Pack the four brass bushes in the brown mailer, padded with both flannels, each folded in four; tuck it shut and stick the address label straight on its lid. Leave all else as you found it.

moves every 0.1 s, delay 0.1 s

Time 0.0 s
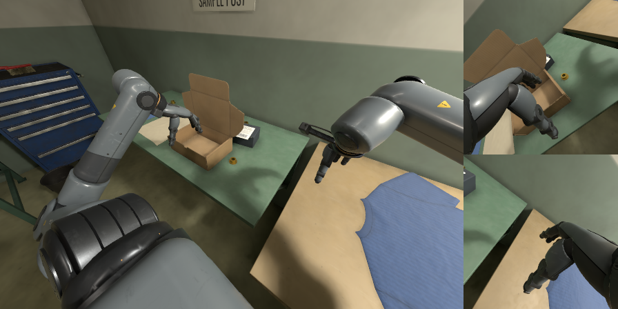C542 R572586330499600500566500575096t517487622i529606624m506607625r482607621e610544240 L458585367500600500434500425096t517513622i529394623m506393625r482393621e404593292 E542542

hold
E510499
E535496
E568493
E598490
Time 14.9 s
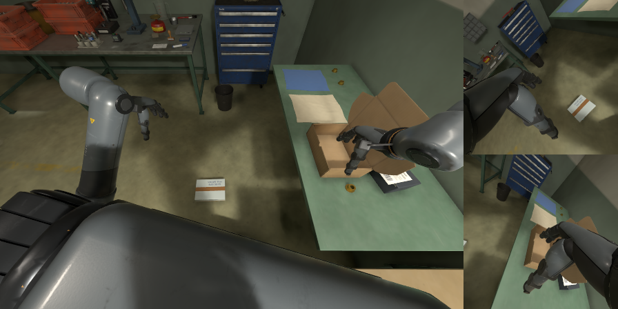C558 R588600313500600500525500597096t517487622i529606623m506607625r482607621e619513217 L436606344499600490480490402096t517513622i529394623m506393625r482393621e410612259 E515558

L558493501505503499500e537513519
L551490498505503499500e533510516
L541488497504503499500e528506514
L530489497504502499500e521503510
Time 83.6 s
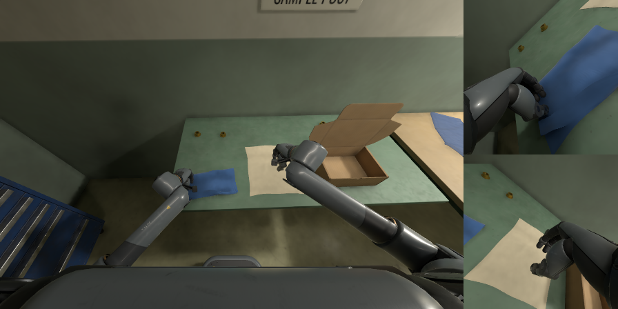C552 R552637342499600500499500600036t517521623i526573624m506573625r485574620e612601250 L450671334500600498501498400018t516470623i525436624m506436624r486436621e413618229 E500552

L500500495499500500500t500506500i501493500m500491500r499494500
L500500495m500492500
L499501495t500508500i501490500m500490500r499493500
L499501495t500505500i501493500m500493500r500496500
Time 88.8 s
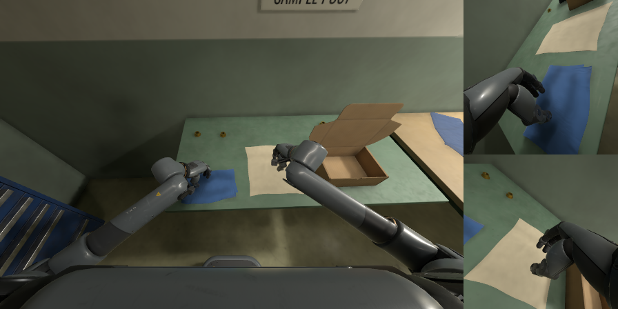C552 R552637342499600500499500600036t517521623i526573624m506573625r485574620e612601250 L469655333500600500443500418042t517483624i526425625m506424625r485424621e400609243 E500552

L518499505500515500500i500499500
L518501505500514500500
L518503504500514500500
L518504503500514499500
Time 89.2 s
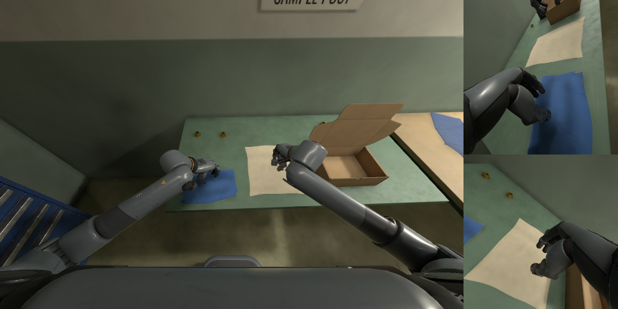C552 R552637342499600500499500600036t517521623i526573624m506573625r485574620e612601250 L477655335499600500426499433039t517481623i526426625m506425625r485424621e400607253 E500552

L517504502500514499500
L516504502500513500500
L516503503500512500500
L515503502500512500500
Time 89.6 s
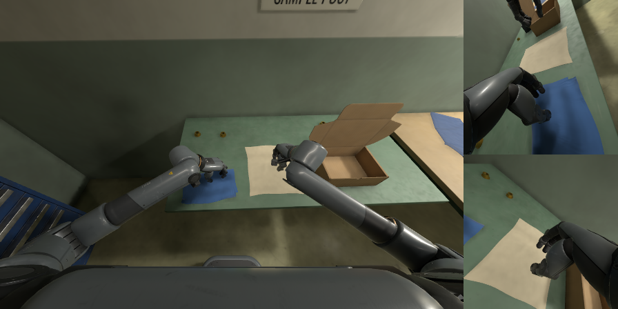C552 R552637342499600500499500600036t517521623i526573624m506573625r485574620e612601250 L485656337500600500413500450040t517481623i526425625m506425625r485424621e403605262 E500552

L514503502500511500500
L513503502500510500500
L512502502500510500500
L511502502500509500500
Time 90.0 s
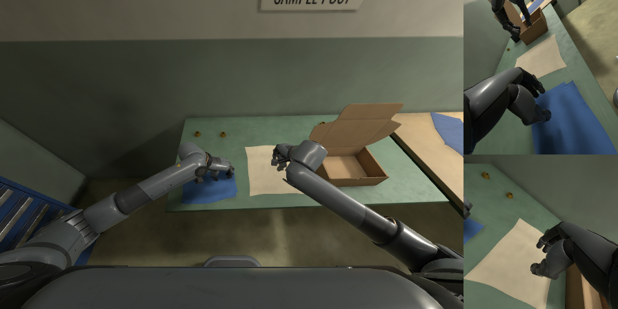C552 R552637342499600500499500600036t517521623i526573624m506573625r485574620e612601250 L491658338500600500406500466040t517481623i526425625m506425625r485424621e406605269 E500552

L511502502500509499500
L511503502500509499500
L510502502500508500500
hold
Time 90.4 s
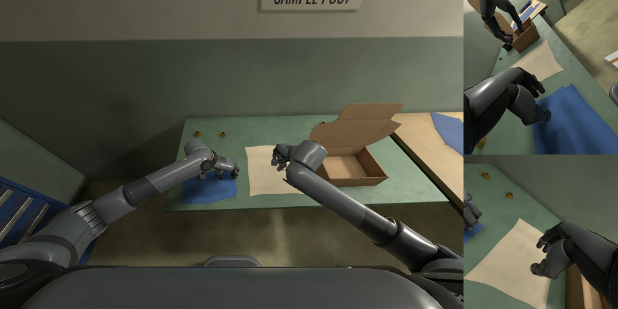C552 R552637342499600500499500600036t517521623i526573624m506573625r485574620e612601250 L496659339500600500402500480040t517481623i526425625m506425625r485424621e409604274 E500552

L502500500500501500500
hold
hold
L499505499
